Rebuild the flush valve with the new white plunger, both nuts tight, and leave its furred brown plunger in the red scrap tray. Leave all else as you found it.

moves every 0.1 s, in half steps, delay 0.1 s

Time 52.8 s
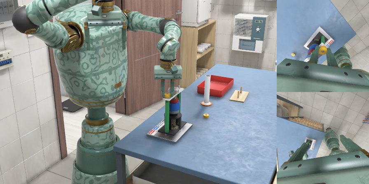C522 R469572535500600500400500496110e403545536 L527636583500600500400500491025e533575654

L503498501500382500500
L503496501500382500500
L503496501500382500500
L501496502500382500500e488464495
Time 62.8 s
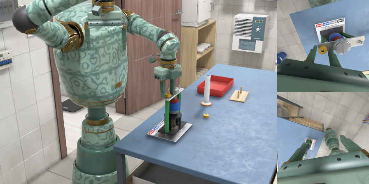C522 R469572535500600500400500496110e403545536 L528636583501600500588500548038e530591654

L500498500500610500500
L500498500499570498500
hold
L499500503500504500500
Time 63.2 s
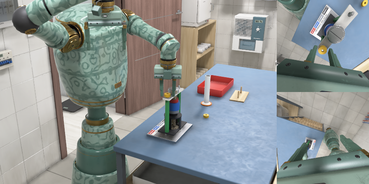C522 R469572535500600500400500496110e403545536 L528635583501600500599499486038e529594653

hold
L501500502500490500462
L500500500500450500500
L498498501500406500500
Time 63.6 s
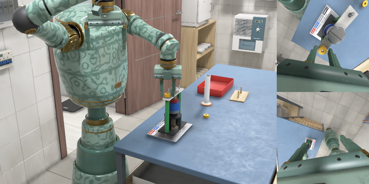C522 R469572535500600500400500496110e403545536 L528636583501600500600499493026e529595654

L502498499500384500500
L502498499500380500500
L502498499500382500500
L503498501500382500500
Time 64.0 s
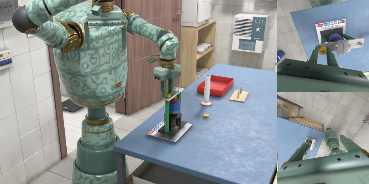C522 R469572535500600500400500496110e403545536 L527636583501600500572499570026e530591654

L503498501499382498500
L503498501499380498500
L503498501500380500500
L503498501500382500500
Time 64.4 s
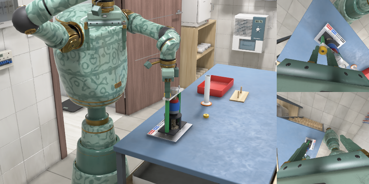C522 R469572535500600500400500496110e403545536 L527636583501600500491500600026e532586654

L503498501500382500500
L503498501500380500500
L503498501499380498500
L503498501499382498500
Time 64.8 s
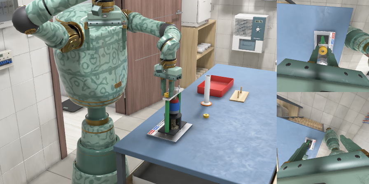C522 R469572535500600500400500496110e403545536 L527636583500600500417500556026e533582654

L503498503500382500500
L501496504500382500500
L501496504499382498500e499464498
L501496502500380500500
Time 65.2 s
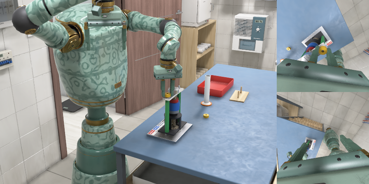C522 R469572535500600500400500496110e403545536 L528635583500600500404500471026e533577655

L501496502500380500500
L501496502499382498500
L501496502500382500500
L501496502500382500500
